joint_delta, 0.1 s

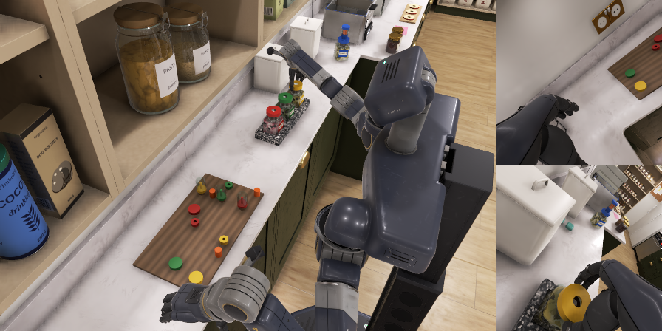R joints 53 77 -46 37 12 -88 65, 515 -682 131, 0 -1 -100, -8 -100 1, 57, tips 15 11 124, 24 82 125, 6 83 126, -10 40 57, -22 40 52. L joints 103 71 -39 110 88 -107 -3, 299 456 259, 0 0 -100, -100 0 0, 96, tips 15 12 123, 21 -106 124, 4 -106 125, -13 -107 122, -28 -104 102. Torso joints 626. Base. Camera 37 760 1047, 32 -66 -68, -90 -44 0

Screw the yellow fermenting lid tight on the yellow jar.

R528488496540530522431507t500495500i500504500m500504500r500500501l500500500 L500501501500501499501500 B500500500
